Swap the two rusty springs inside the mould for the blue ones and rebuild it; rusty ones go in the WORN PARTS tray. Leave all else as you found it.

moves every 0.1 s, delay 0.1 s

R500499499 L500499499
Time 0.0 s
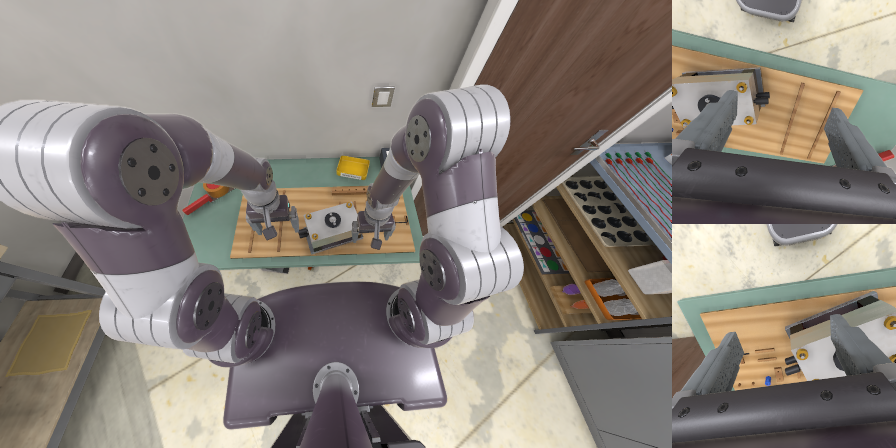C560 R529666332500600500400500491094e535544308 L459642327500600500400500492094e454533283

B504501500
B514503500
B528507501
B540510501
B549512501
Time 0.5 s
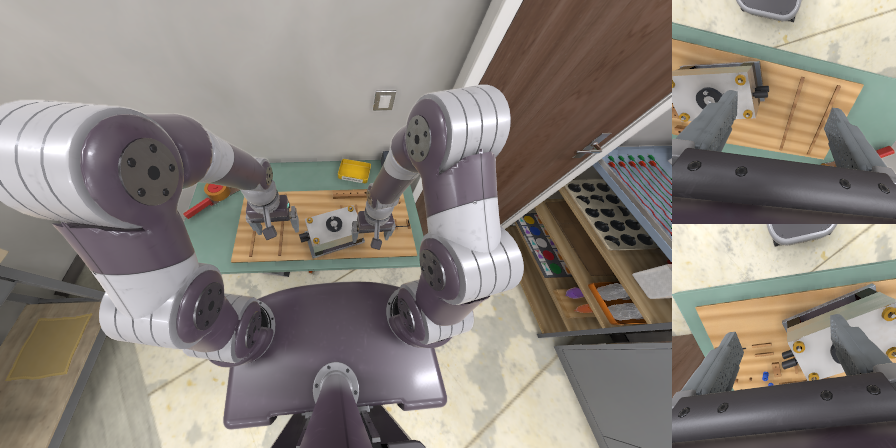C560 R528666333500600500400500491094e535544309 L459642328499600501400499492094e454533284

B553513502
B553513502
B549512501
B542510501
B531508501
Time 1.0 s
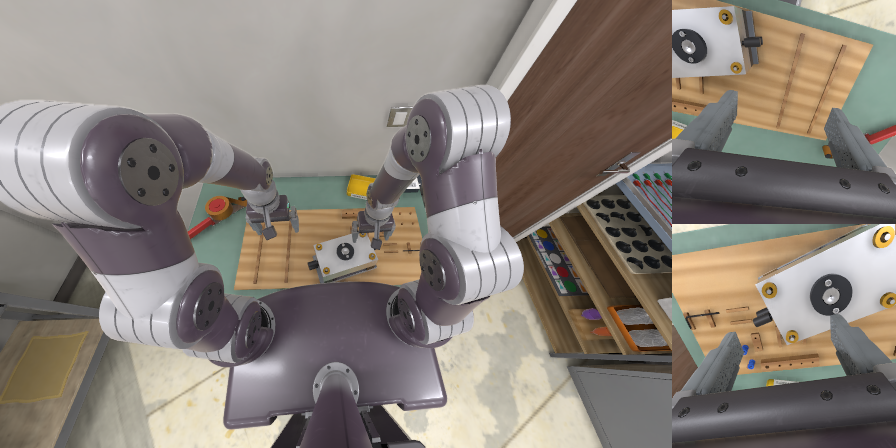C561 R529667331500600499400500491094e536544306 L459643327500600500400500492094e455533281

B518505500
hold
hold
hold
hold
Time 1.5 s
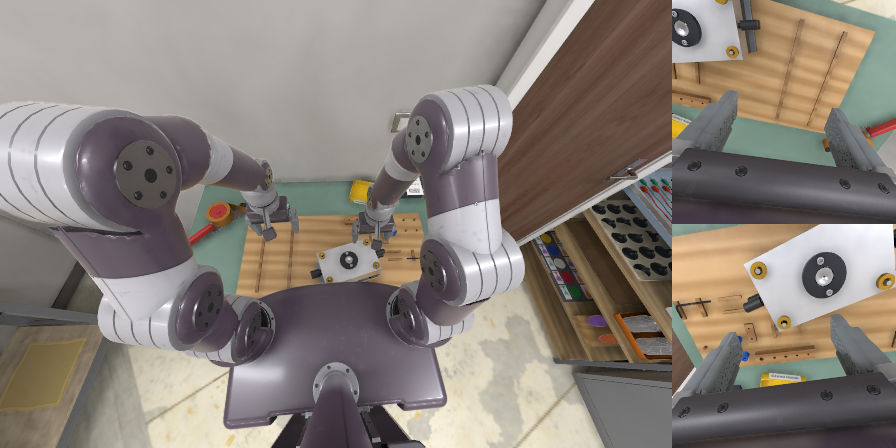C561 R529666331500600500400500491094e536544306 L460642326500600500400500492094e455532281

hold
hold
hold
hold
hold
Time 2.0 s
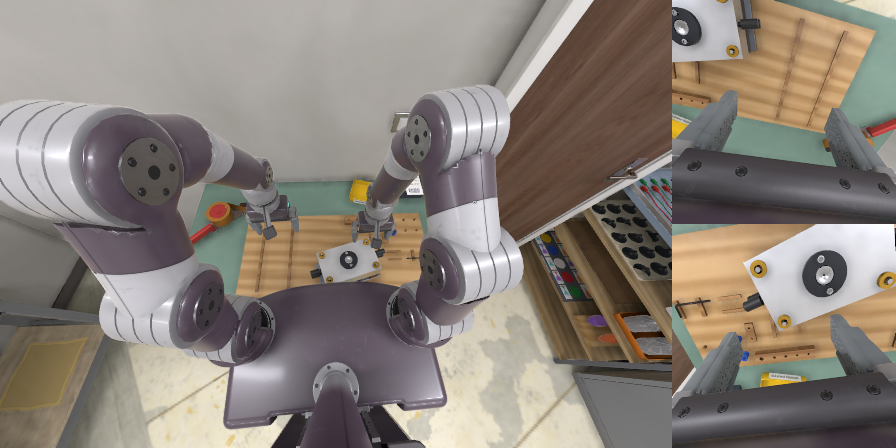C561 R529666332500600499400500491094e536544307 L459642327500600500400500492094e454533282

hold
R501501499500497500500 L502503498500503500500
R502503500500493500500 L504508497500507500500
R503504500500488500500 L506513495500511500500
R504506500500485500500 L509517493500515500500
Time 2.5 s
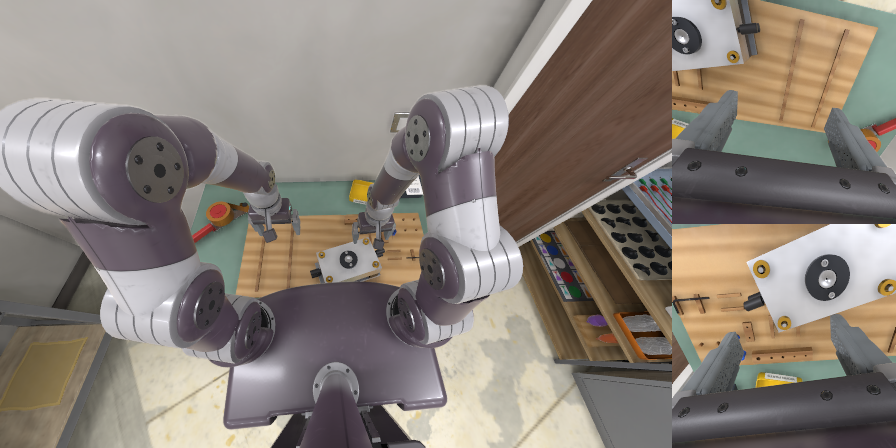C560 R530667332500600500401500483094e535544309 L461645326500600500400500499094e455533284

R505507499500483500500 L510519492500517500500
R506507499500482500500 L510520491500517500500
R505507499500481500500 L510520491501517500500
R505507500501481500500 L511520492501518499500
R505507500501482500500 L511520492500518499500
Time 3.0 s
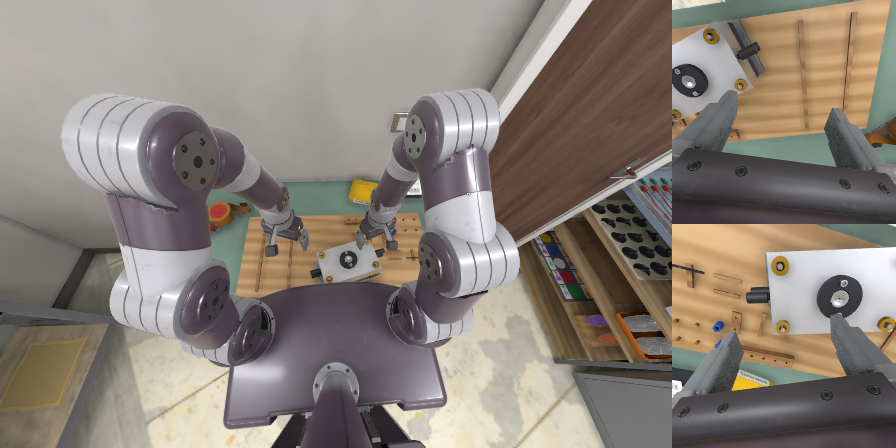C560 R532671332500600499411500454094e536547312 L465655323499600500404499528094e459537291

R505507499500482500500 L510520492500518500500
R505507499500482500500 L510520492500518500500
R505507499500482500500 L510520492500518500500
R505507499500482500500 L510520491501517500500
R505506499501482500500 L510520491501517499500
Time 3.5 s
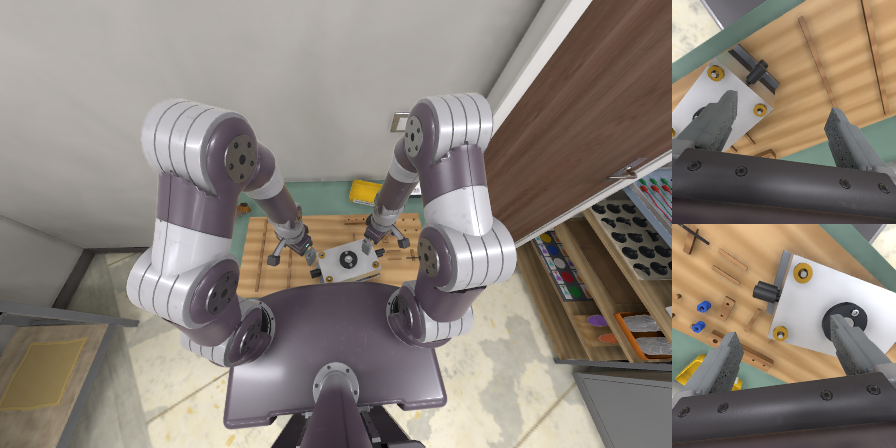C560 R535676332500600499435499424094e538550316 L472668319499600500421499562094e465544300

R505506499501482500500 L510521491500518499500
R505507499500482500500 L510521492500518500500
R505507499500482499500e502504505 L510520492500517500500e514518507
R505507499500482500500e502506508 L510520491500517500500
R504507499500481500500 L510519491501517499500
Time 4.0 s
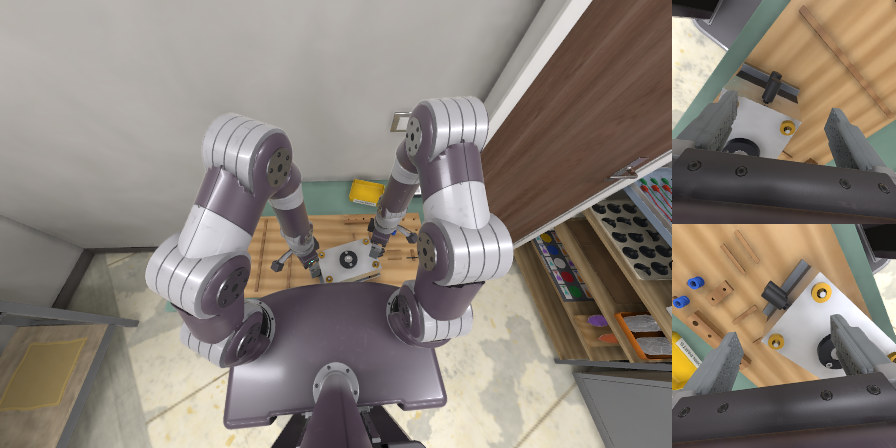C560 R538679332500600499466500406094e539553319 L478679315500600500446500584094e473552306

R504507499501481500500 L509518492501516499500
R505507498500482500500 L506514494500512500500
R505506499500482500500 L504509495500508500500
R505507499500482500500 L502504497500505500500
R504507499501482500500 L500501498
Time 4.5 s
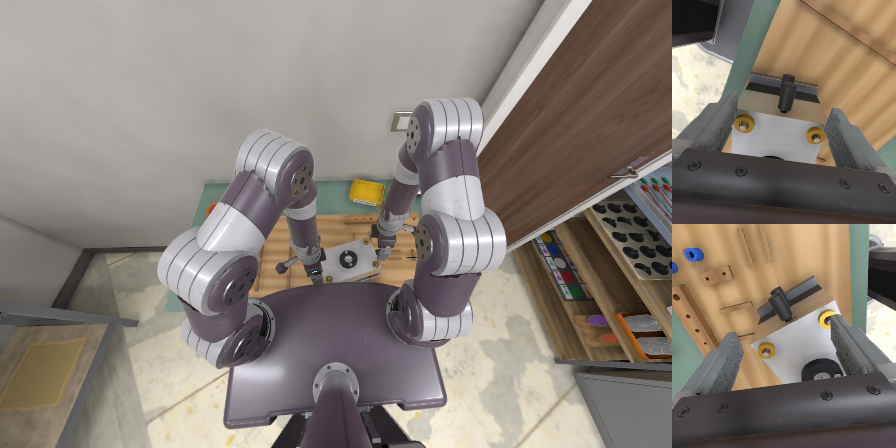C560 R540683333500600499501499400094e541556323 L482687312500600500468500595094e479560309

R504506500501483500500 Le490502484
R504505500500484500500 Le490502484
R503504499500488500500 Le490502484
R502502500500492500500 Le490502484
R501500500500496500500e501505478 Le490502484
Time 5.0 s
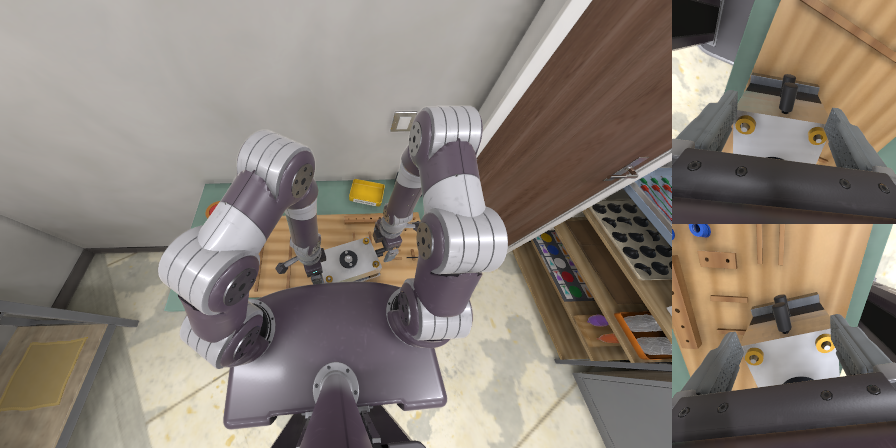C560 R543687333500600500529500404094e543560325 L482687312500600500469500595094e480561309

Re500504477 Le490502483
Re500504477 Le490502483
Re500504478 Le490502483
R499500499500499500500 Le490502484
Re500504478 Le490502484
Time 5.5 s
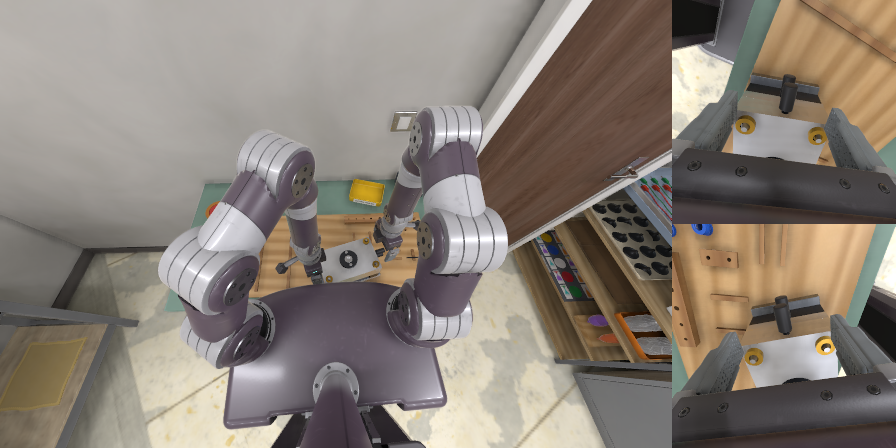C560 R543687333500600500531500405094e543560325 L482687312500600500469500595094e480561309

Re501504477 Le490501483
Re501503476 L499499499e489501483
R500499498e501503476
Re501503477
Re501503477
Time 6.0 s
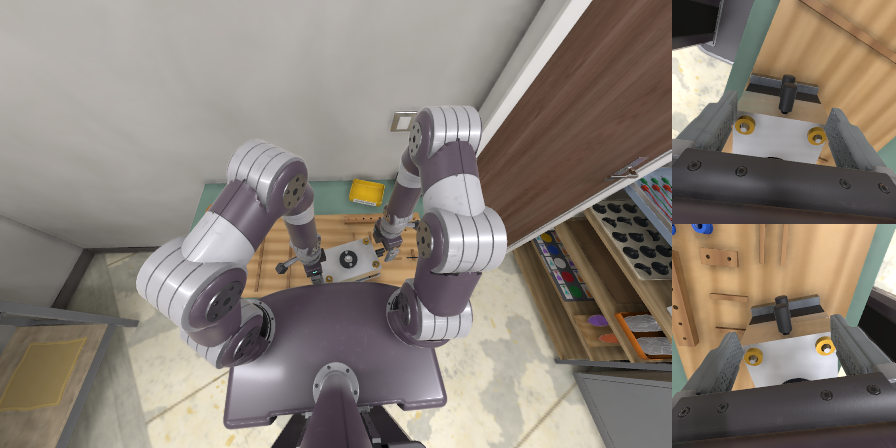C560 R543687333500600499532500405094e543561325 L482687312500600500468500595094e477561304

Re501503477
Le502499503
hold
R500504499501500500477 L499504499500500500477
R500513499 L499511500e506511512
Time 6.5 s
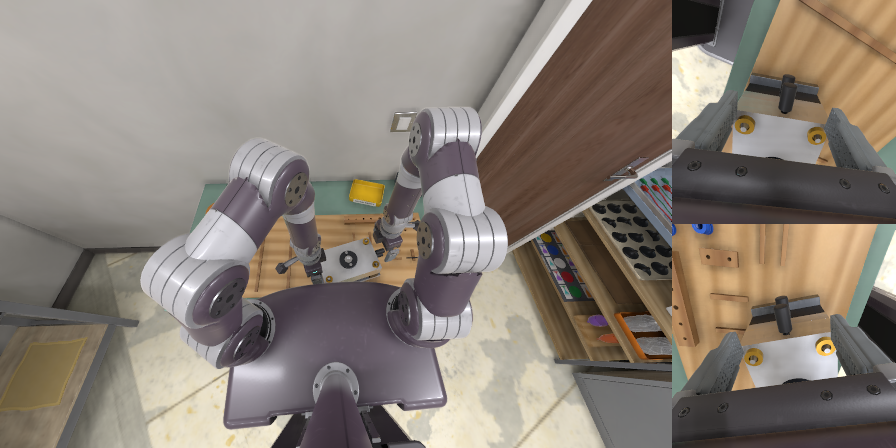C560 R543688333499600500532500405092e543561325 L482688312500600500469500595089e477561305

R501521500500500499462 L499519501501500500465
R502529501 L499526503
R501527500 L499525502
R500519500 L499519500
R500510499 L499511498
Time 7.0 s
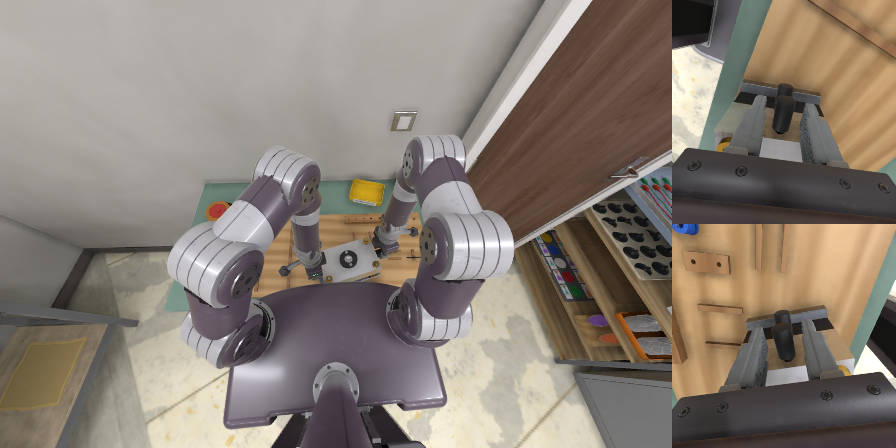C560 R543700333500600499532499405038e543573324 L481698314500600500469500595038e481571313

hold
hold
R499499499
R499500499500500500462 L499499499500501500462
hold
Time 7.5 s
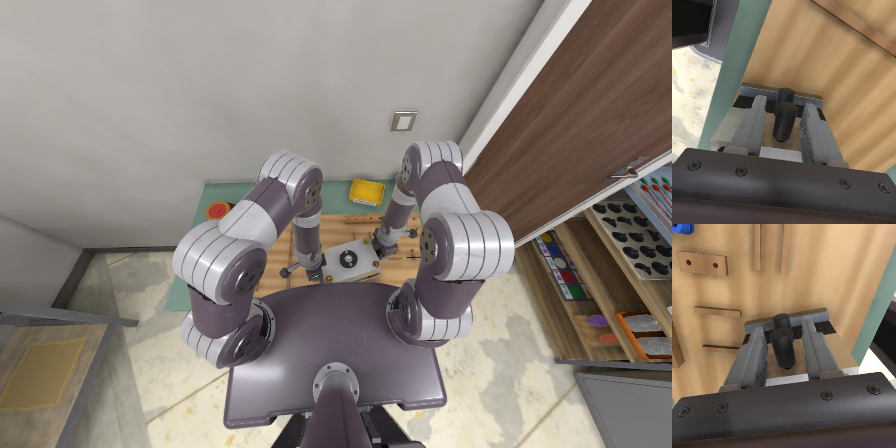C560 R543702333500600500532500405037e543576324 L481701313500600500469500595035e482574314

hold
hold
hold
R500499499 L500500499
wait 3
R500490499 L500491499
R500481499 L500481499
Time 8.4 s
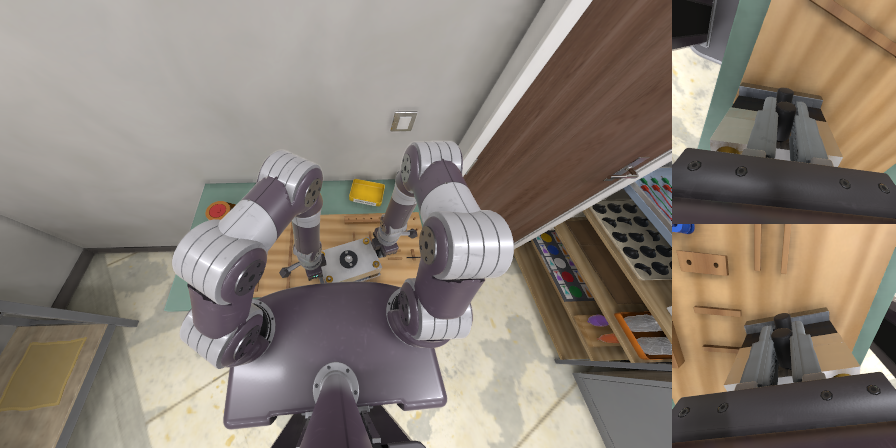C560 R544703333500600500532500405019e544576324 L481701313500600500469500595019e482574314

R500470499 L500470499
R500464499 L500464499
R499462499 L500456499501500499500
R498458500501500500500 L499458500
R488463506501501499500 L489466508501501498500
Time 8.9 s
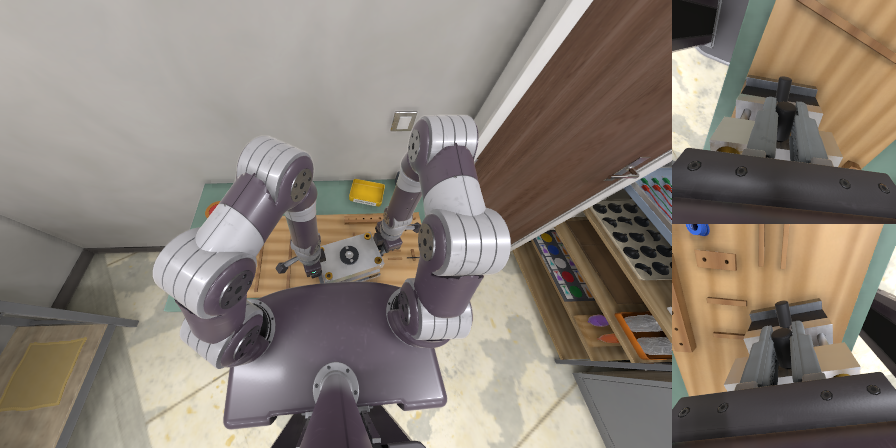C561 R543689332499600499532500405019e544562326 L481687312499600499469501595019e478561307

R475472510501502500500 L475474513501501499500
R462487506501504500500 L462486514500504500500
R456494510501504500500 L456494519501504499500
R455496511502505500500 L455496521501504499500
R458496509502505501500 L458495520500504500500
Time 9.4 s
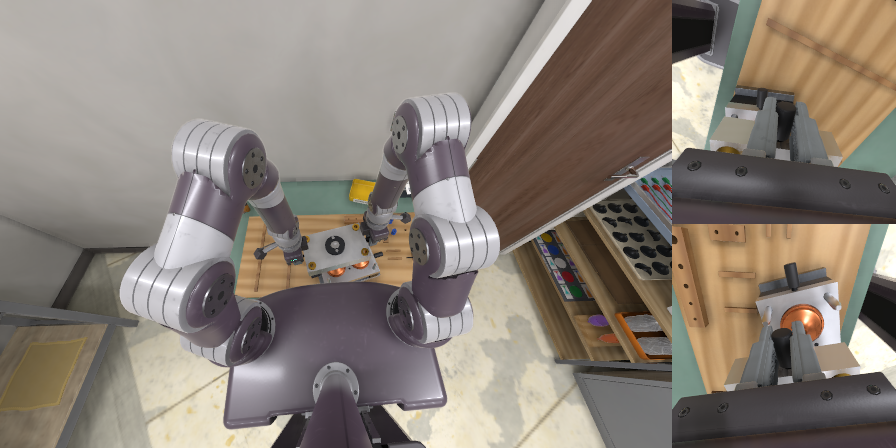C560 R532680335501600499528499404019e532554321 L468678318500600500473500596019e462553305

R469496506502504501500 L470494514500503500500
R480495503 L482494508500502500500
R485494502502502501500 L487494505
R485494502501502501500 L487495506501501500500
R483494503501502502500 L485495507501502500500
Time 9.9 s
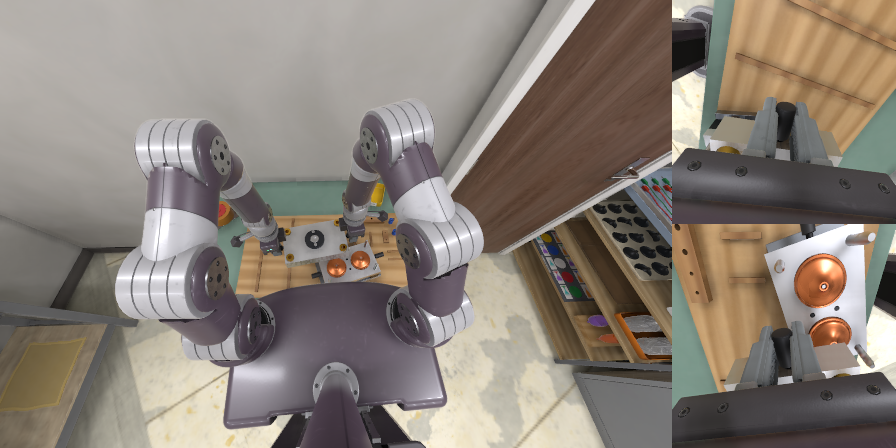C561 R515681339501600499521499402019e523557320 L450679326500600500480500598019e451554307

R476495505501503502500 L478495511500502500500
R465495507501504501500 L467495516500503499500
R457494509501505501500 L459495520501504499500
R454495509501505502500 L456495520501504499500
R455495509501505502500 L457495519501504500500
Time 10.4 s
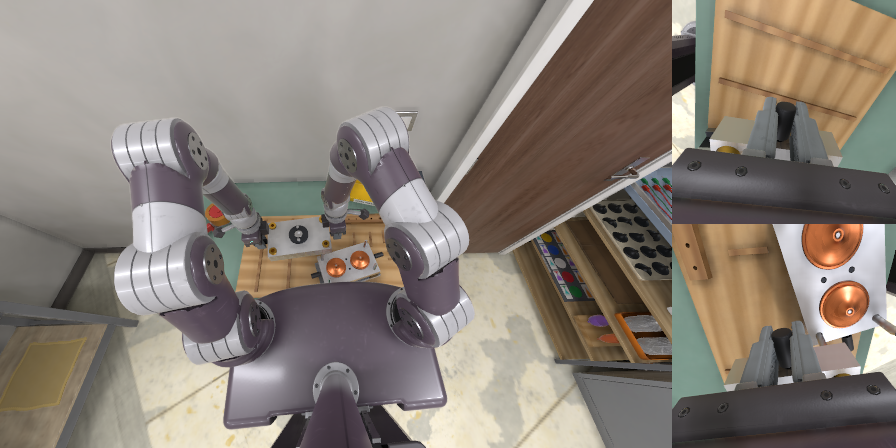C561 R502681342502600499516499401019e513560319 L436679332500600499485501599019e439557310

R456494509501505503500 L459495519501504500500
R458498509501505503500 L460499519501504500500
R460506508501504503500 L463507517501504500500
R467518506501503503500 L471518513
R479528504501502503500 L483529508501501501500
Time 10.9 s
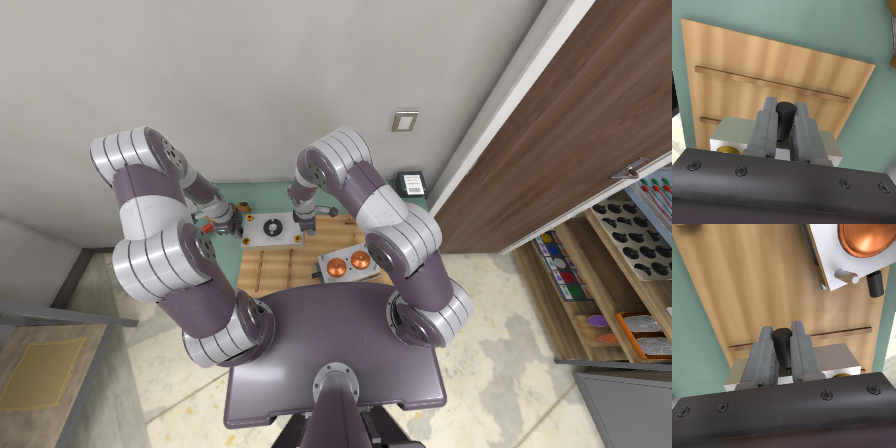C561 R477685347503600499506499400019e501569318 L411683344501600500495500600019e426565314

R490535501501501503500 L494536503
R497537500 L501538500
R500536500 L504537498
R500534500 L504536497500499500500
R499527500 L503529498
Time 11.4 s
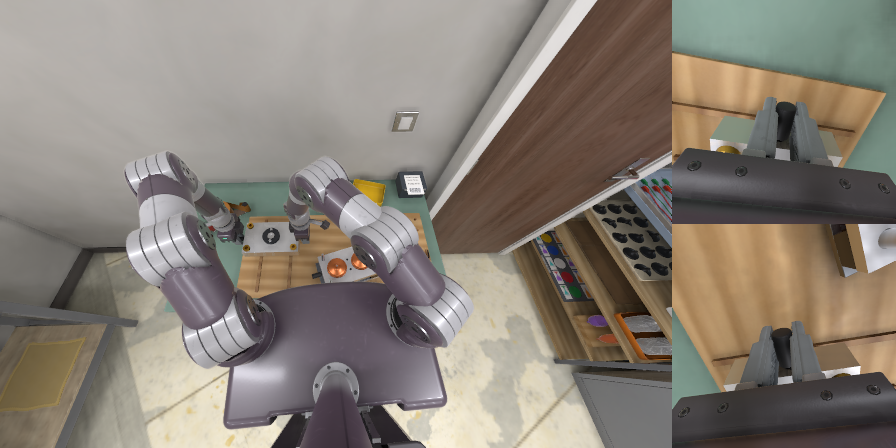C561 R472708348502600499504499400019e495590322 L405706346500600500496500600019e419584321

R498517500 L503518499
R499508500 L503509499
R500503500 L504504498
R499499500 L503500498
R499498500e495502507 L503499498e488501522
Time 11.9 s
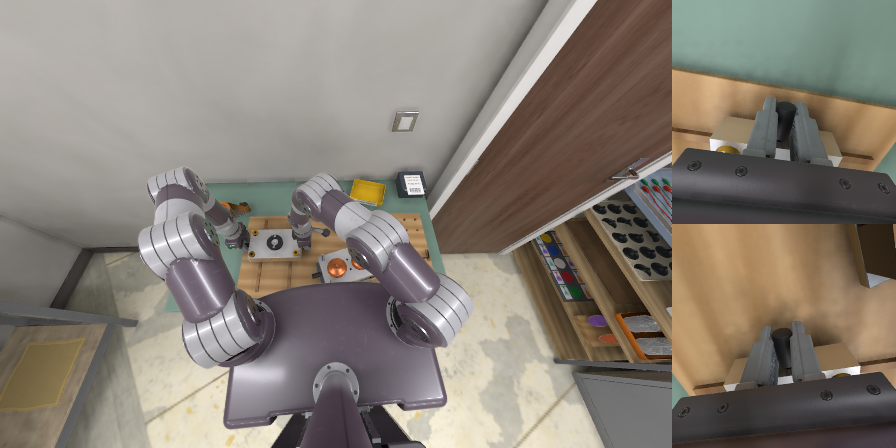C561 R472720348502600499504499400019e494601324 L405718346500600500497500600019e418596323

Re495501507 Le489500522
Re495500507 Le489499522
Re495501507 Le489499522
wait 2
R499502500501500502524 L504502498500500500524
R499501500 L503500498
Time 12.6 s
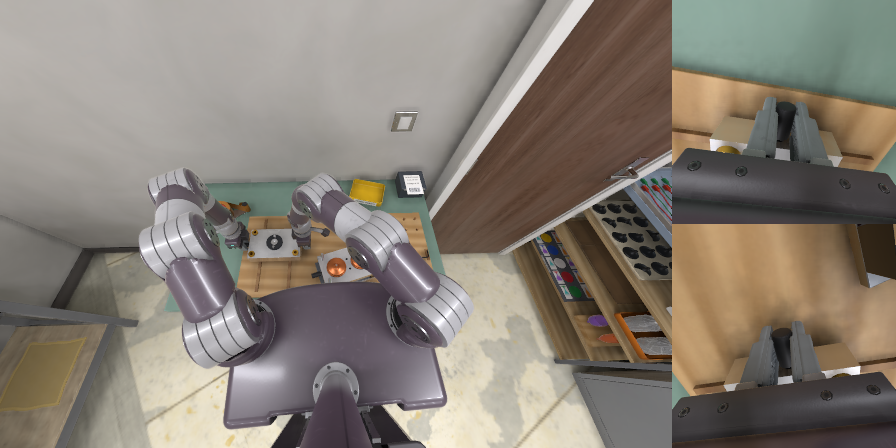C560 R471721349501600499504499400019e493602325 L404718347500600500497500600019e417597325

R501500499 L503499498
R503498500
R503497499 L503498498
R503495498 L503496499
R502488498 L501488499
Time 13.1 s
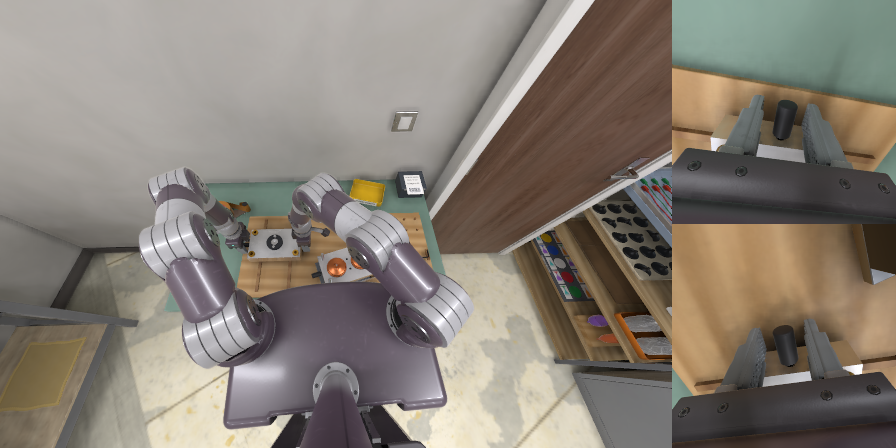C561 R470720349500600500504500400043e493602325 L405718347500600500497500600043e417596324

R501479499 L500479499
R501466499 L501467499
R502456499 L501457499
R503452499 L503452499
R506452498500500499505 L506452497500499499505
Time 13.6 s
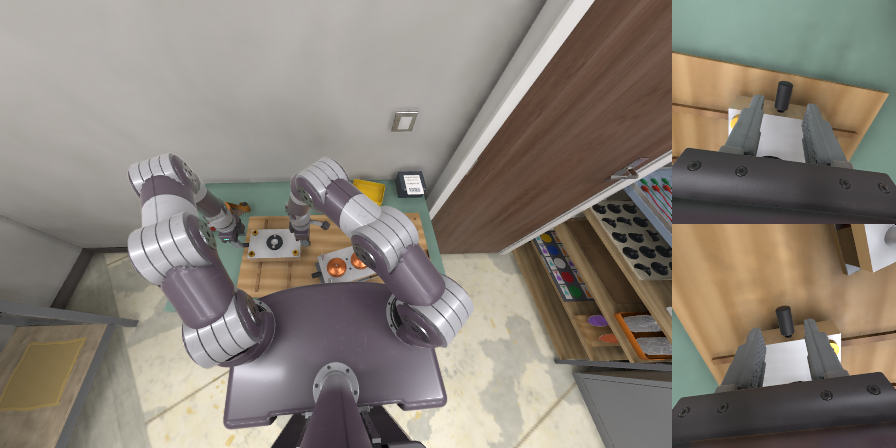C561 R471704349499600501504501400043e495588323 L405702347500600500496500600043e419584322

R516456496499499499500 L515457493500498499500
R526463494499497500506 L526464488499497500506
R536477492500496500500 L537477483499496500500
R544488490500495499507 L544488480499496500507
R546495489500495499500 L546494479499495500500
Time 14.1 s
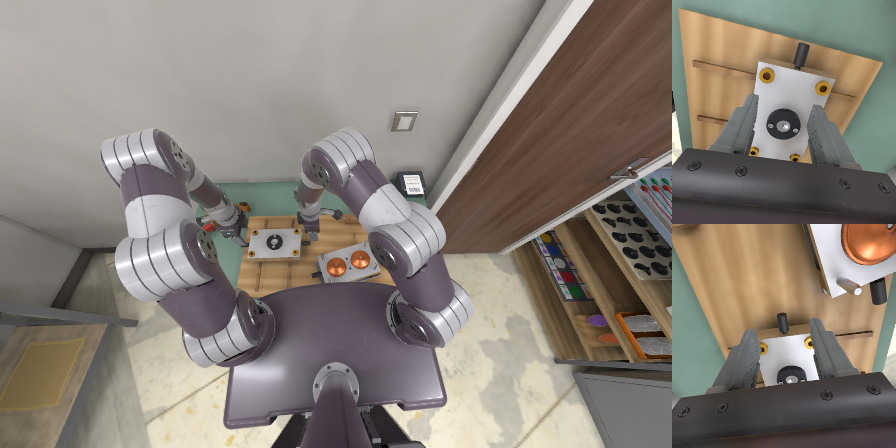C560 R481686347499600501508501400054e504568320 L416685343500600500492500600054e428565315

R546498489499495499507 L547497478500495499507
R546499489499495499500 L547499477500495499500
R546499489500495500507 L547499477500495500507
R546499489500495500500 L548499478500495500500
R547500489500495499507 L549499478499496499507
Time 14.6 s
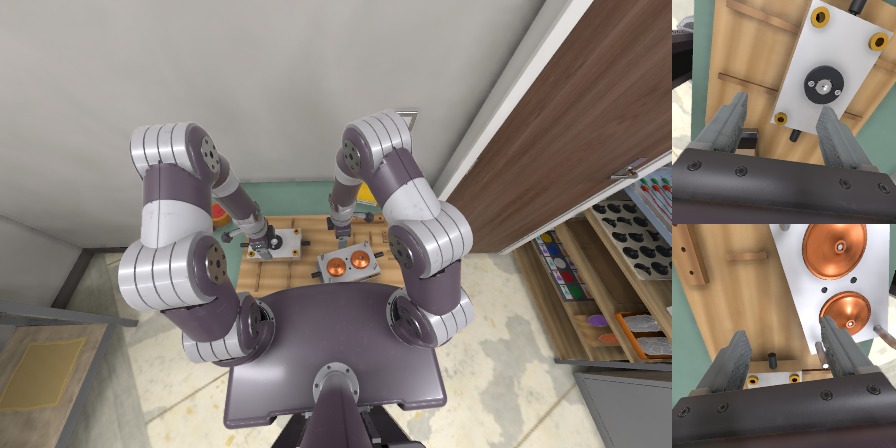C560 R508685341499600500518500402075e517562321 L443683330499600501482499598075e444559312

R547500489500495499500 L548499478499496499500
R546499489500495499507 L548499477500495499507
R545499489500495499500e516498503 L548499478500495500500e536500482
R544501489500495499505 L546500479499495500505e535502478
R541508490500496500500 L543507481500496500500
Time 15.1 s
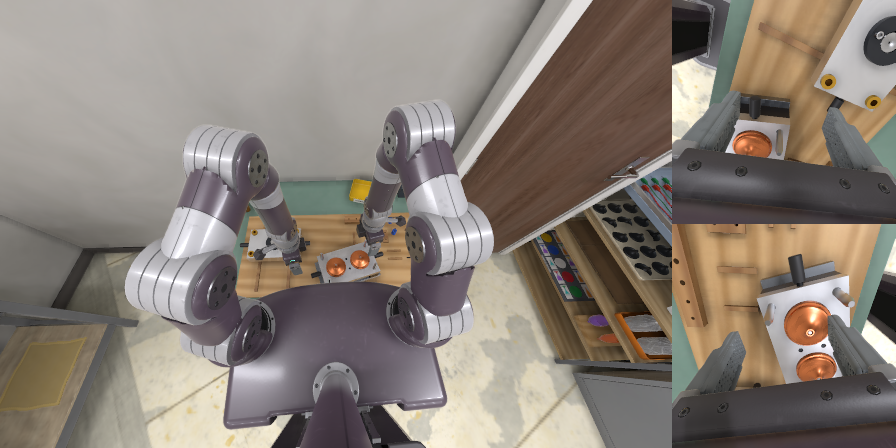C560 R532685336500600500527500404094e532558324 L469683319500600500473500596094e463557308

R534515492500496500500 L536516484500496499500
R520519497e516518513 L521520490e513522485
R507518500e504518519 L508519496e500521487
R500511501e499512510 L501511500e498512494
Re499505503 Le498504497
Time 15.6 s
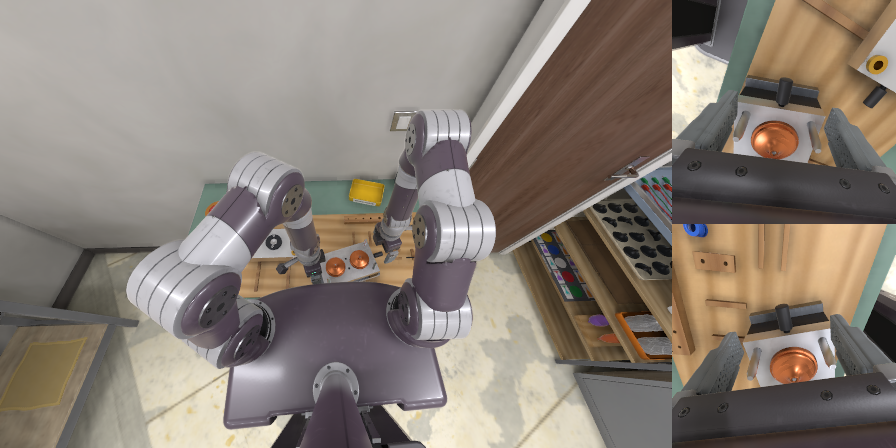C560 R543693333499600500532500405094e543566331 L481692313500600500469500595094e475566304

Le499500497
Le500500499
L500499499e501500500
Le500500500
Le501501499
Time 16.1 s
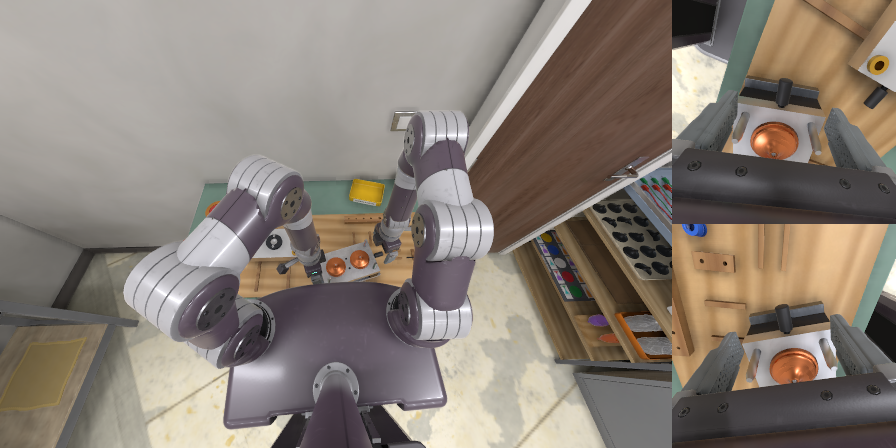C560 R543694334500600500532500405094e543567332 L481692314501600500469500595094e475567303

Le501500499
R499504499500500500478 L499504499500500500479
R500514498 L500514499
R500524499500500500460 L500524499500500501460
R500531500500500500466 L500531499501500501465
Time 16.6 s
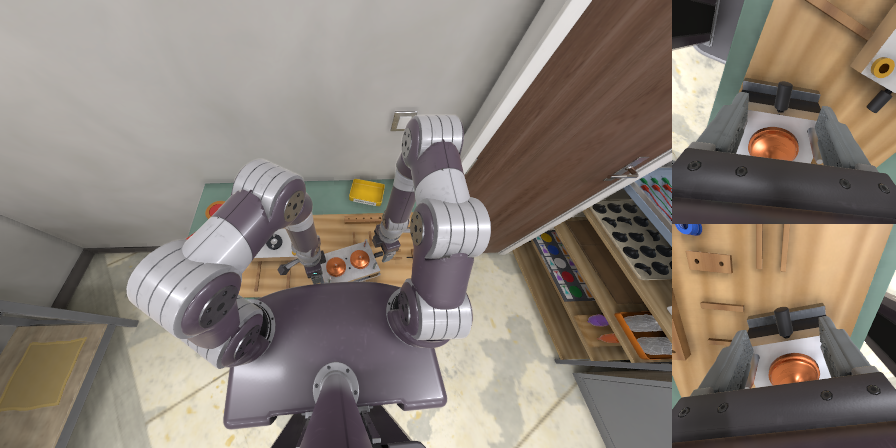C560 R544698334500600500532500405057e544570334 L482697314500600500469500595058e476570304

R500530499 L500530499
R500522499 L499522499
R499511498 L499512498
R499503498 Le493505491
Le492501490
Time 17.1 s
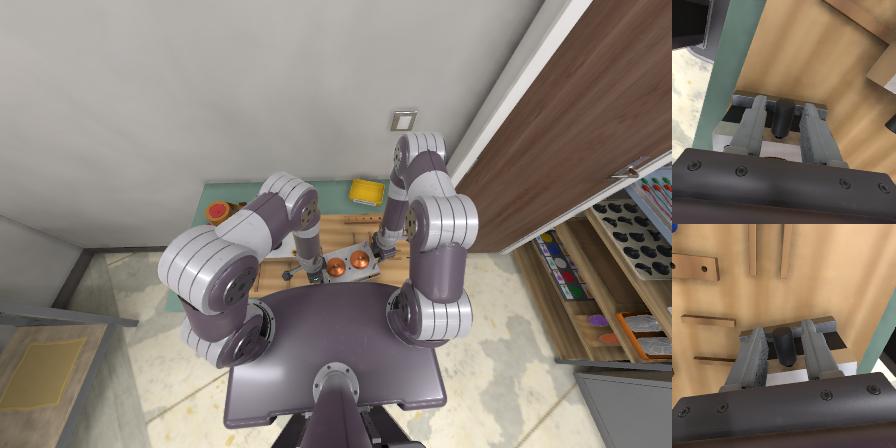C561 R543710333500600499532499405038e543583339 L481709313499600500469500595038e479582309

Le494500493
R499499499500500500462e500500501 L500500500500500500462e496501495
hold
L499499499
R500499499
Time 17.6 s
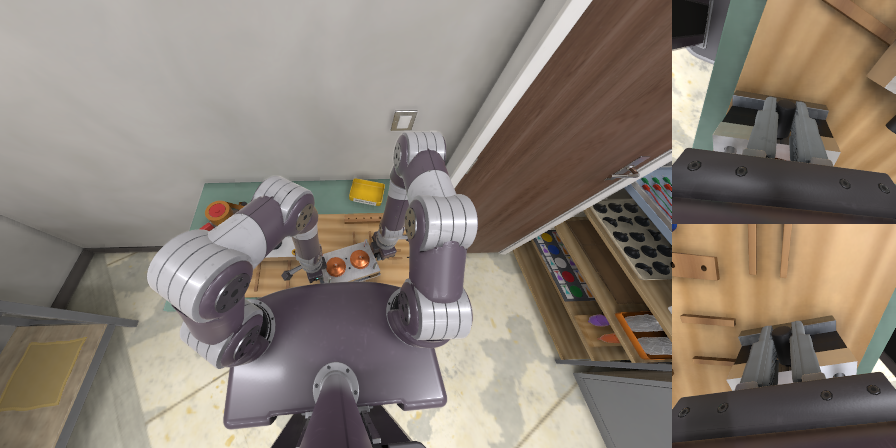C560 R543710333500600500532500405019e543583339 L481708313500600500469500595018e478582307

hold
hold
hold
R500490499 L499490499
R500480499 L499480499
R500469499 L500470499
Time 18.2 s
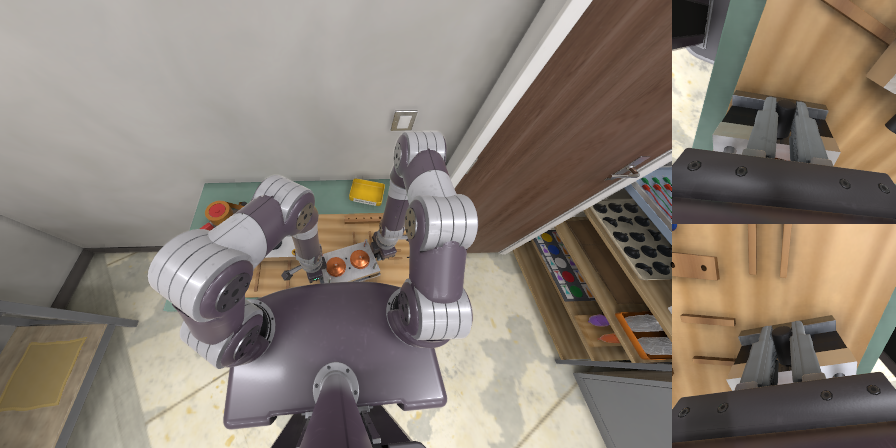C561 R543709333500600499532499405019e543582339 L481707313500600500469500595019e478581306

R500463499e501465489 L500464499
R500462499501500500500 L500463499
R499463499 L500464499
R498463499 L498464499
R494463498 L494465499
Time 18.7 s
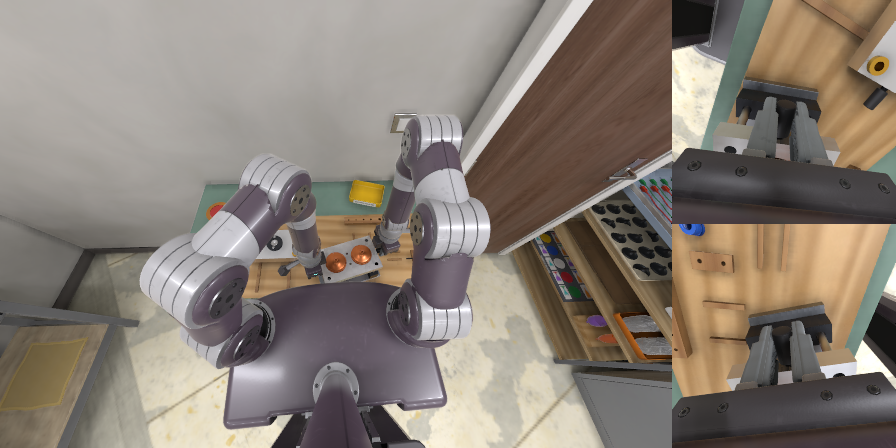C561 R543695333500600499532499405019e543568332 L481694313500600500469500595019e478567306

R480474493501502500500 L479475498499502500500
R464480489501504500500 L463486497499504500500
R454487487501504500500 L453493497500504500500e464493509
R451492487501504501500 L451498496500504500500e464497519
R452495487500504501500 L453500496499503500500e462499520
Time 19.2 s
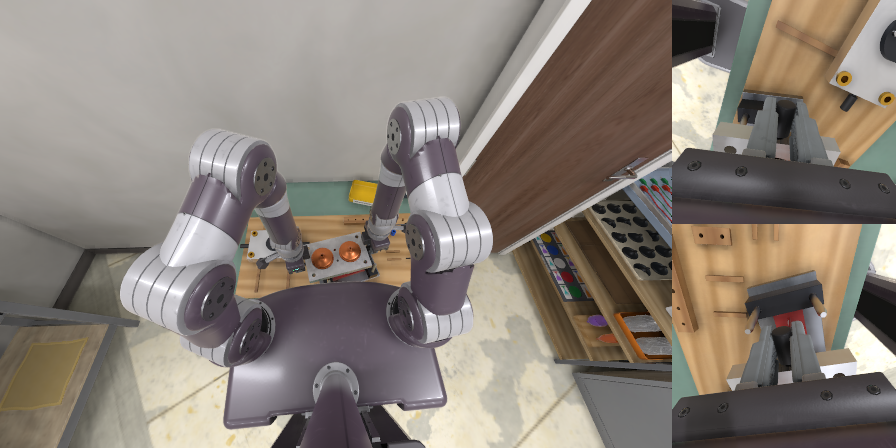C561 R530685329501600500526500403019e531557324 L467683313500600501475499597019e464557305

R454494489500503502500 L454498497499503501500e457499508
R453492490501503502500 L454497498500503501500
R453493488501504502500 L454497495500503501500
R452492489501504501500e470501479 L453497497500503501500
R451492488500504501500e474503476 L453497497499503500500
